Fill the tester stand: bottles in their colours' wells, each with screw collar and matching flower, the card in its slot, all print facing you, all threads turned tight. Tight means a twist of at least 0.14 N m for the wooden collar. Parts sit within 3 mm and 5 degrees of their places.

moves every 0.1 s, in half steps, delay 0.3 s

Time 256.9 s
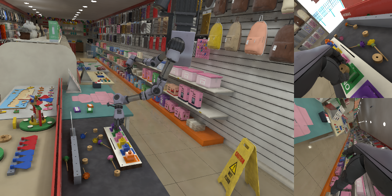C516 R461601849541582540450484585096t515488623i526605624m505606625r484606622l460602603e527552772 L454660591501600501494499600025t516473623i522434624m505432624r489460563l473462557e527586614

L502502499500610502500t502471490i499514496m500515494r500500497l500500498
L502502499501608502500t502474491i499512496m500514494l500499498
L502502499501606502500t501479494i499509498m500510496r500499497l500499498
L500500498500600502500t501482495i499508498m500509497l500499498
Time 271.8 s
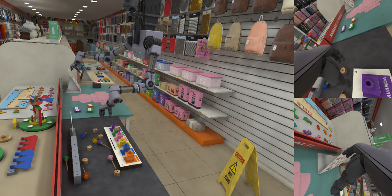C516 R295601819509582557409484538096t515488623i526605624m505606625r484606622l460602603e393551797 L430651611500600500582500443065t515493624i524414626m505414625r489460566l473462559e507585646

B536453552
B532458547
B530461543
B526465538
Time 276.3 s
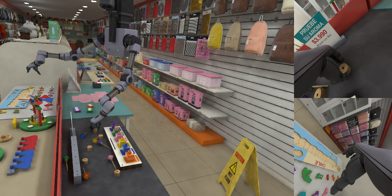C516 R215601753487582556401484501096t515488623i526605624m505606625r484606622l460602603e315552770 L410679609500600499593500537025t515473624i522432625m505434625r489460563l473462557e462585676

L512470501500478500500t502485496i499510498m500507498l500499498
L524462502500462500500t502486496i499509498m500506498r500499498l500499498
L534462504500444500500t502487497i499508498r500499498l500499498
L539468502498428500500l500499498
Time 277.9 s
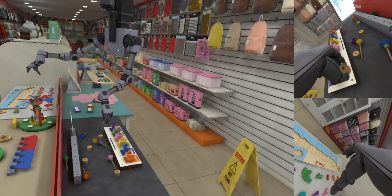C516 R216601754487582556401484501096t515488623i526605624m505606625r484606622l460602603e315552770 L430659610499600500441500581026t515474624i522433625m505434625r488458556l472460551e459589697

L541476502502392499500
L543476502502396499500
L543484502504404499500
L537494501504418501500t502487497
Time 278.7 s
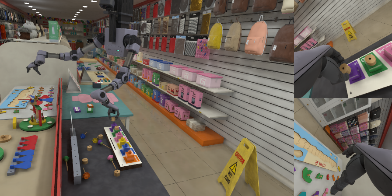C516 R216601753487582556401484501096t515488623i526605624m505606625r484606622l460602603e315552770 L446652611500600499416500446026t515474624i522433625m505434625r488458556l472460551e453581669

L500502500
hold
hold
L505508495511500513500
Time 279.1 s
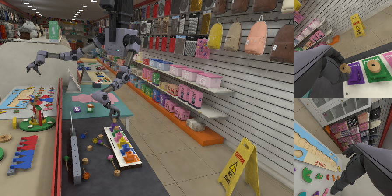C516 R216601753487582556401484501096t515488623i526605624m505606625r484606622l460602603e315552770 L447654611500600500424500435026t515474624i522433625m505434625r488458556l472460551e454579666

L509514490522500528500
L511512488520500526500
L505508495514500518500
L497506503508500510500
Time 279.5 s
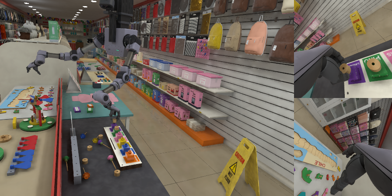C516 R215601754487582556401484501096t515488623i526605624m505606625r484606622l460602603e315552770 L448655610494600505424499435026t515474624i522433625m505434625r488458556l472460551e455579664

L495502505501500502500
L493502504494500492500
L492504506487500484500
L493504504485500480500
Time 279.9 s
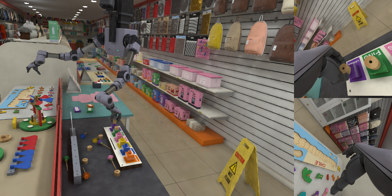C516 R216601753487582556401484501096t515488623i526605624m505606625r484606622l460602603e315552770 L448657610482597514424495435026t515474624i522433625m505434625r488458556l472460551e457576658

L495504505483500477500
L497502503487500484500
L500502502
hold
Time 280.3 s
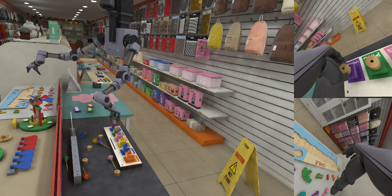C516 R216601754487582556401484501096t515488623i526605624m505606625r484606622l460602603e315552770 L447658611494600505424498435026t515474624i522432625m505434625r488458556l472460551e454577662

hold
L500504500499508498500t501485496i499509498
L500506502497522495500t501483495i499510497m500506498
L499506504499558498500
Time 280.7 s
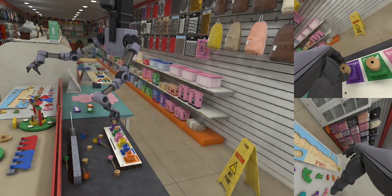C516 R216601753487582556401484501096t515488623i526605624m505606625r484606622l460602603e315552770 L447658611498600501424499435026t515474624i522433625m505434625r488458556l472460551e452578664

L500504502500594500500
L501502502500612500500t502483495m500507498
L500502502498616500500t502482495i499511497
L501502502498620500500t502481495m500508498
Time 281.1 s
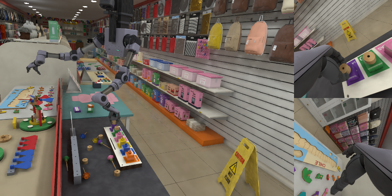C516 R215601753487582556401484501096t515488623i526605624m505606625r484606622l460602603e315552770 L447659611500600500408500462026t514474624i522432625m505434625r488458556l472460551e452580668

L501502502500616500500
L501502502500616500500
L501502502500616502500
L501502502500618502500t502483495m500507497
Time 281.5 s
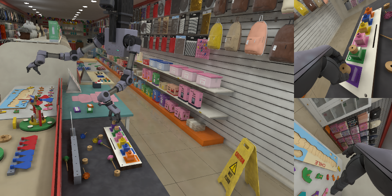C516 R215601753487582556401484501096t515488623i526605624m505606625r484606622l460602603e315552770 L447659611500600501411500546026t515474624i522432625m505434625r488458556l472460551e461588689

L503502503500618502500
L503502503500612502500t501484496i499510498m500506498
L504502501500606502500
L502502500500598502500
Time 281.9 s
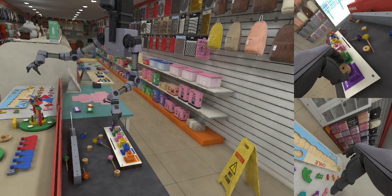C516 R216601753487582556401484501096t515488623i526605624m505606625r484606622l460602603e315552770 L447659611501600501476499597026t515474624i522432625m505434625r488458556l472460551e478590702

L502502500500598502500
L504502501502598500500t501485496
L504502501502600500500t501486496
L502502500502604500500m500506498
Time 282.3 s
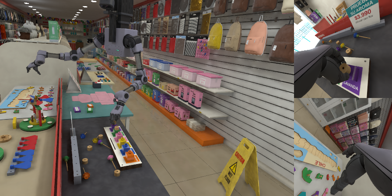C516 R215601753487582556401484501096t515488623i526605624m505606625r484606622l460602603e315552770 L447659611501600500551500586026t515473624i522432626m505434625r488458556l472460551e495587701

L502504500502610500500i499510497
L502502499504614501500
L502502499504616499500
L502502500502616499500t501483495i499512497m500507497
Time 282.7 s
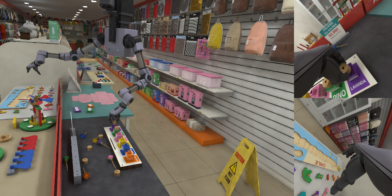C516 R215601753487582556401484501096t515488623i526605624m505606625r484606622l460602603e315552770 L447659611501600499596499528026t515473624i522432626m505434625r488458556l472460551e504582686

L502502500502618500500t501481495i499513497m500509497
L502502500502618499500t501480494i499514496
L500502500503618497500t501480494
L500502500503616497500
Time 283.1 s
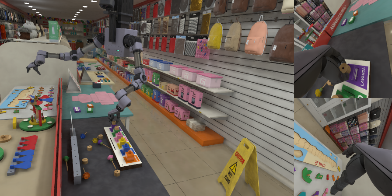C516 R215601753487582556401484501096t515488623i526605624m505606625r484606622l460602603e315552770 L447660610500600498584499446026t515473624i522432625m505434625r488458556l472460551e492580667

L500502502502618499500
L500500502500610498500
L500500502501570496500t502481495i499513497
hold
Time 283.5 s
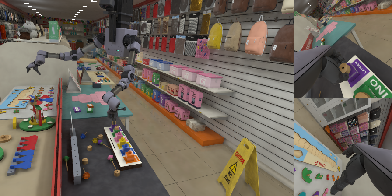C516 R215601753487582556401484501096t515488623i526605624m505606625r484606622l460602603e315552770 L447660610499600500513500401025t514473624i522432625m505434625r488458556l472460551e466575654

hold
L502500500500500500500t502483495i499512497m500508497
Lt502484496i499511497m500507498
Lt502485496i499510497m500506498
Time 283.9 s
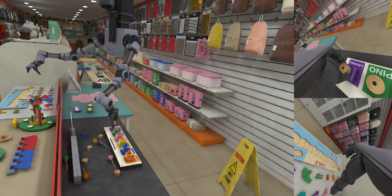C516 R215601753487582556401484501096t515488623i526605624m505606625r484606622l460602603e315552770 L447660611500600500472500404025t514473624i522432625m505434625r488458556l472460551e454572653

Lt502489497i500507498m500504498
L504500501500496500500t501496499i500503499m500502499
L506500501498484500500t499500500i500499500m500499500
L505500503498446500500t500501500
L503500503500406500500i500499500m500499500
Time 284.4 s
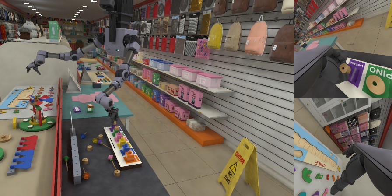C516 R215601753487582556401484501096t515488623i526605624m505606625r484606622l460602603e315552770 L447660611500600500472500404026t514474624i522432625m505434625r488458556l472460551e454572653

L502500500502386500500t501500500i500499500m500499500
L500498500500382502500t501501500i500497500m500497500
L498498501500380502500t501504500i500495500m500494500r500501503l500501502
L499500504499382504500t501505500m500494500r500502506l500501504
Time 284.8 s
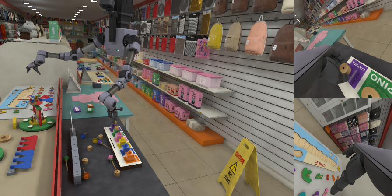C516 R215601753487582556401484501096t515488623i526605624m505606625r484606622l460602603e315552770 L447660611501600499510499400030t513477624i522431625m505432625r488458556l472460551e463574654

L498500501499380504500t501503500i500498500r500502508l500501504
L498498501499380504500m500499500l500501505
L496498499499382504500t500499500m500501500r500500504l500501504
L496500501499386504500r500500503l500501504
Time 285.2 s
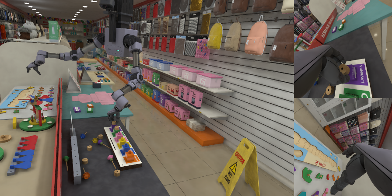C516 R216601753487582556401484501096t515488623i526605624m505606625r484606622l460602603e315552770 L447660611502600499582498443038t515480624i523427625m505427625r488459558l473461553e488580664

L496500501497392503500
L496498499496396501500
L496498499496400501500
L496498499498402501500
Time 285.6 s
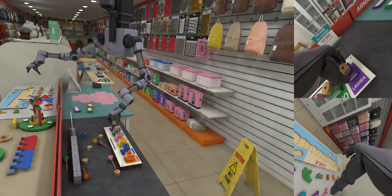C516 R216601753487582556401484501096t515488623i526605624m505606625r484606622l460602603e315552770 L447660611502600501597498525039t515480624i523426625m505426626r489460565l473462558e504582682

L496500499498400500500
L499500498498398500500
L497500497496394499500
L499500498497390497500
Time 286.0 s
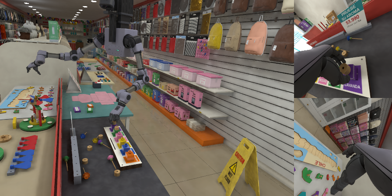C516 R216601754487582556401484501096t515488623i526605624m505606625r484606622l460602603e315552770 L447659611500600501553499585039t515480624i523426625m505426626r489460566l473462559e497587698

L497500497499386498500
L499498498498382500500
L499498498499380498500
L500500500500378498500
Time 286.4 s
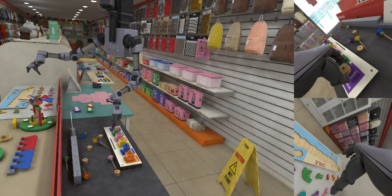C516 R216601754487582556401484501096t515488623i526605624m505606625r484606622l460602603e315552770 L447660611500600501478499598039t515480624i523426625m505426626r489460566l473462559e482590703

L499498498500382498500
L500498500500384498500
L500498500502384499500
L500498500502382499500
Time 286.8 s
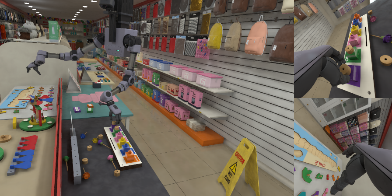C516 R215601754487582556401484501096t515488623i526605624m505606625r484606622l460602603e315552770 L447660611499600500410499545039t515480624i523426625m505426626r489460566l473462559e463589691

L500496500502386499500
L500496500502426499500
L500498500502470500500
L499500504
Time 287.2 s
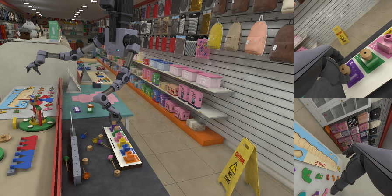C516 R215601753487582556401484501096t515488623i526605624m505606625r484606622l460602603e315552770 L447660611500600499408499460039t515480624i523426625m505426626r489460566l473462559e453581670

hold
hold
L500500500500506500500t500499500i500502500m500502500
L500500500500510500500t500495500i500505500m500505500
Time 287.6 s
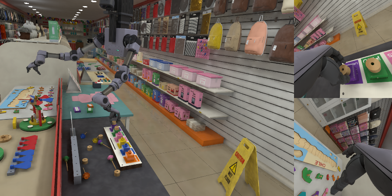C516 R215601754487582556401484501096t515488623i526605624m505606625r484606622l460602603e315552770 L448659611500600500426500432039t515480624i523426625m505426626r489460566l473462559e452577663

L500500500500510500500i500505500m500505500
L500500500500518500500t500501500i499505500m500505500
L500502500500554500500t500498500i500501500m500501500
L498504501500594500500t501486497i500506499m500506498r500500498l500500499
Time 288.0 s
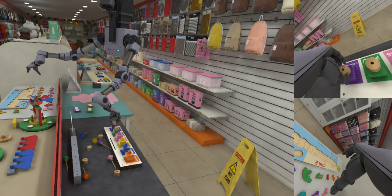C516 R216601753487582556401484501096t515488623i526605624m505606625r484606622l460602603e315552770 L448659611500600500424500435037t515479624i523428625m505428626r489460566l473462559e452578663

L497504503500614500500t502472492i499511496m500511495r500500497l500500497
L498502501500616500500t503466487i499516494m500516493
L500502500499618498500t502471489i499514495r500500497
L500502500498618500500t502471489i499515495m500517493r500500497l500500498
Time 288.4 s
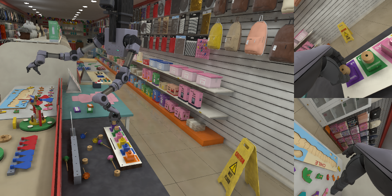C516 R215601753487582556401484501096t515488623i526605624m505606625r484606622l460602603e315552770 L447659610500600500405500469029t515476624i522432625m505432625r489460566l473462559e453582672

L500500502498620500500t502472490i499515496m500517494l500500498
L501500502498618500500t501474491i499514496m500516494r500500497l500500498
L501502502500618500500t501476492i499512497m500513495l500500498
L501502502500618502500t501480494i499510497m500511496r500499497l500499498
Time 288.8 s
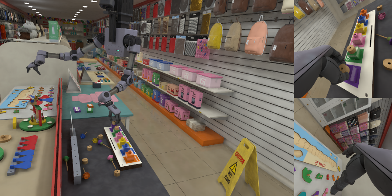C516 R215601753487582556401484501096t515488623i526605624m505606625r484606622l460602603e315552770 L447660610500600501415499552024t516472624i522434624m505432625r489460562l473462556e464589692

L501502502500612502500t500483495i499508498m500509497r500499497l500499498
L504502501500606502500t500486496i500506498m500508497l500499498
L504502501500600502500t499488497i500506499m500507498r500499498
L504502501500600502500t499487496m500508497l500499499
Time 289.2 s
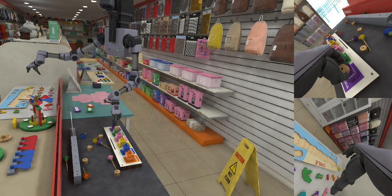C516 R215601753487582556401484501096t515488623i526605624m505606625r484606622l460602603e315552770 L446660611501600501485499599025t516473624i522435625m505433625r489459559l473462554e482590703

L504502501500600502500t500483495i499508498m500510496r500498499l500499499
L504502501502600500500t500481494i499509497m500511496
L504502501502602500500i499510497l500499499
L504502501502606500500t500480494
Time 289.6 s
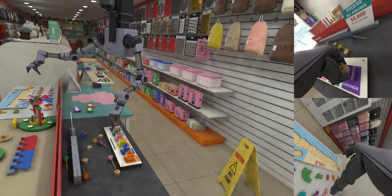C516 R215601753487582556401484501096t515488623i526605624m505606625r484606622l460602603e315552770 L447660611501600500558499582026t516474624i522434625m505433625r488458556l473461552e497587698

L504500499502612500500t500478493i499510497m500512495
L502500499504618501500
L502500499504618501500m500512496
L500500498502618500500
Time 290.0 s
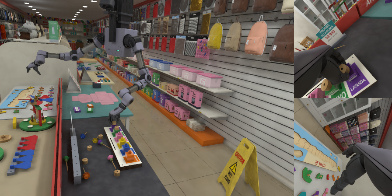C516 R216601753487582556401484501096t515488623i526605624m505606625r484606622l460602603e315552770 L447660611501600499598499520025t516473624i522435625m505433625r488457555l472460551e503582681

L500500498502616499500
L499500498502620499500
L499500498502618499500
L498500500500620498500
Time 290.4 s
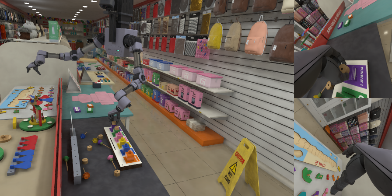C516 R216601753487582556401484501096t515488623i526605624m505606625r484606622l460602603e315552770 L448660611500600499578499438025t515473624i522435625m505433625r488457555l472460550e487579663

L498500500501610496500t500479494
L498500501501570496500
hold
Lt500480494i499509498m500511496
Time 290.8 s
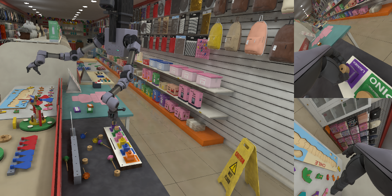C516 R215601753487582556401484501096t515488623i526605624m505606625r484606622l460602603e315552770 L448660611499600499502499400025t515473624i522435625m505433625r488457555l472460550e461574653

L500500502t501481494
Lt501482495i500508498
hold
Li500507498m500510497
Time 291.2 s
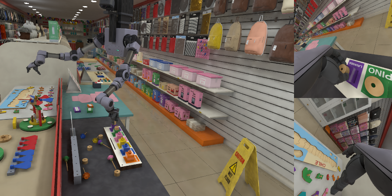C516 R216601753487582556401484501096t515488623i526605624m505606625r484606622l460602603e315552770 L448660611500600500472500404025t514473624i522435625m505433625r488457555l472460550e455572654

Lt500487497i500506499m500508498
L500500500500498500500t500496499i500502499m500503499
L500500502500486500500t500501500i500499500m500500499
L500500502500446500500m500499500
L500500500500404500500i500499500m500499500
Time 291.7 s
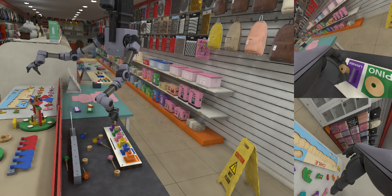C516 R216601753487582556401484501096t515488623i526605624m505606625r484606622l460602603e315552770 L448660611500600500472500404026t514474624i522435625m505432625r488457555l472460550e455573654

L500498500500386502500t501500500i500499500m500499500
L500498502500384502500t500502500i500497500m500497500
L500500502500384502500t501504500i501493500m500495500r500501503l500501502
L498498500499382504500t501504500i501493500m500496500r500501505l501502505
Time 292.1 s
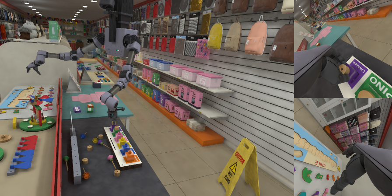C516 R215601753487582556401484501096t515488623i526605624m505606625r484606622l460602603e315552770 L447660611501600499521499402030t514476624i522433625m505430625r488457555l472460550e462574654

L500498502499382504500t501502500i500496500m500498500r500501505l501502506
L500500502499382504500r500501505l500502506
L498500501499382504500r500501505l500501504
L498498500499388504500r500501504l500500503
